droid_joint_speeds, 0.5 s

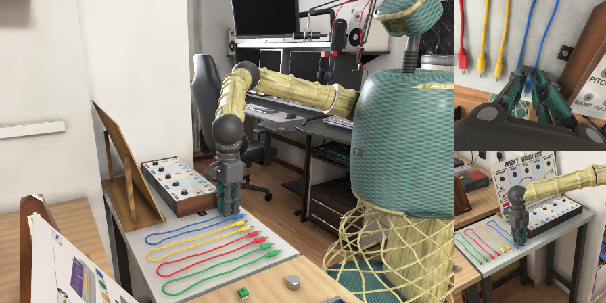R joints 107 6 74 87 108 77 56, 714 204 28, 0 0 -100, 35 -94 0, 20. Torso joints 467. Base. Camera 846 1029 471, -15 -94 -31, -99 16 -1

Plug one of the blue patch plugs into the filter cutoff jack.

[-0.02, 0.00, -0.02, 0.01, -0.02, -0.03, 0.01, 1.00, 0.000, 0.000, 0.000, 0.000]
